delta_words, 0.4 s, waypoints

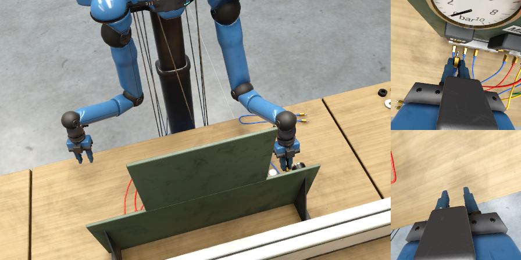R -562 1341 794, 1 97 -26, -100 0 -7, 37. L 296 1290 705, 9 93 -35, -97 0 -25, 16. Base. Camera 1473, -5 82 57, 100 6 0

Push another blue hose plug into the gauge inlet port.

R right 0 L right 10 up 1 near 14 close 15
